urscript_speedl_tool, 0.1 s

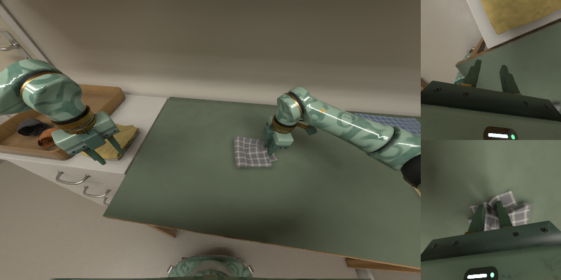R 226 439 322, -1 100 1, -2 1 -100, 25. L -292 343 230, 1 100 -1, 69 0 72, 40. Base. Head 0 50. Camera 1253, 0 77 64, 100 0 0

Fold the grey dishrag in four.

speedl(in_tool([0.000, 0.000, 0.000, 0.00, 0.00, 0.00]), a=5) # right
rq_move(218) # right
speedl(in_tool([0.000, 0.000, 0.000, 0.00, 0.00, 0.00]), a=5) # left
rq_move(161) # left
set_base([0.000, 0.000, 0.00])
set_head([0.00, 0.00])
